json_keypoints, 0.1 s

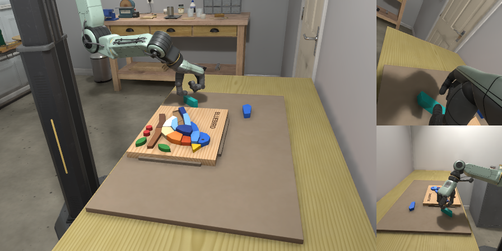R 464 -157 61, 3 2 -100, 86 50 4, 15, tips 22 33 129, 24 80 130, 8 52 89, -13 48 80. Base. Camera 390 -1269 509, 5 88 -47, 100 -7 -4
{"arm": {"points": [459.9, -160.0, 180.5, 449.0, -166.1, 59.9, 479.1, -148.6, 61.4], "thumb": [22.3, 32.5, 128.7], "index": [23.5, 80.4, 130.3], "middle": [7.7, 52.4, 89.4], "ring": [-13.4, 48.5, 80.0]}, "base": [0.0, 0.0, 0.000]}

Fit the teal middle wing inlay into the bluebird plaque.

{"arm": {"points": [459.8, -159.9, 165.5, 448.9, -166.2, 44.8, 479.3, -148.6, 46.3], "thumb": [22.2, 31.7, 128.4], "index": [23.2, 80.9, 130.2], "middle": [8.3, 52.6, 89.5], "ring": [-13.4, 48.5, 80.1]}, "base": [0.1, 0.0, 0.000]}
